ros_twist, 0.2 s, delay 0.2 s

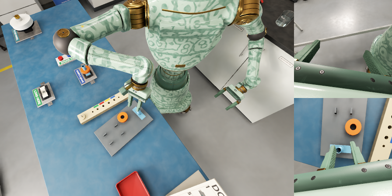R 439 -263 935, 36 -24 -90, -54 -84 0, 36. L 314 288 666, 39 -75 -53, -91 -25 -32, 110. Base. Camera 713 -191 1570, -44 -1 -90, 2 100 -3

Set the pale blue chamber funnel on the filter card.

right_twist: {linear: {x: 0.001, y: 0.000, z: -0.004}, angular: {x: 0.00, y: 0.00, z: 0.00}}
right_gripper: {position: 0.036}
left_twist: {linear: {x: 0.000, y: 0.000, z: 0.000}, angular: {x: 0.00, y: 0.00, z: 0.00}}
left_gripper: {position: 0.110}
cmd_vel: {linear: {x: 0.000, y: 0.000}, angular: {z: 0.00}}
